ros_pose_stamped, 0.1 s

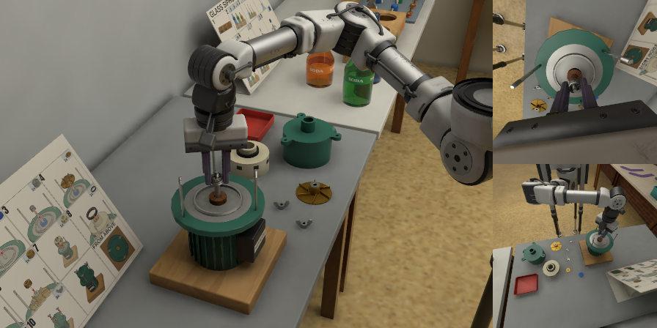R 684 142 227, 1 1 -100, 86 51 1, 22. Base. Camera 296 899 845, 33 -75 -57, -92 -39 -1
pose: {position: {x: 0.6835, y: 0.1421, z: 0.2275}, orientation: {x: 0.494, y: 0.869, z: 0.005, w: 0.003}}
gripper: {position: 0.0222}
base: {forward: 0.0000, left: 0.0000, turn_left: 0.000}

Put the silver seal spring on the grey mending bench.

pose: {position: {x: 0.6836, y: 0.1338, z: 0.2734}, orientation: {x: 0.494, y: 0.869, z: 0.004, w: 0.003}}
gripper: {position: 0.0003}
